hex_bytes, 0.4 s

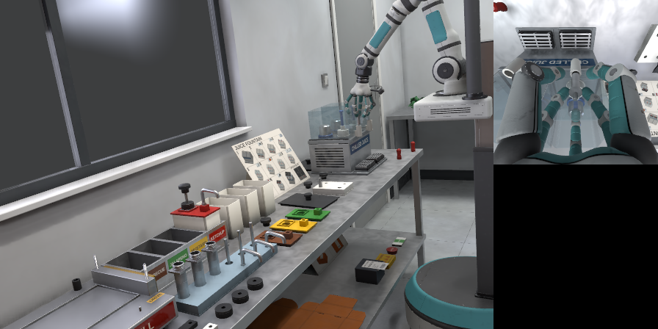R 517 317 2283, -16 98 10, -99 -16 -5, 58, tips 0 -41 147, 39 -12 147, 11 14 152, -31 43 147, -17 -7 152. Base. Camera 616, -3 21 98, 99 14 0

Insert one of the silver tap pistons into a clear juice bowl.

7F680F835800800800B9C800800800800800800800800800800800800800800800800800800
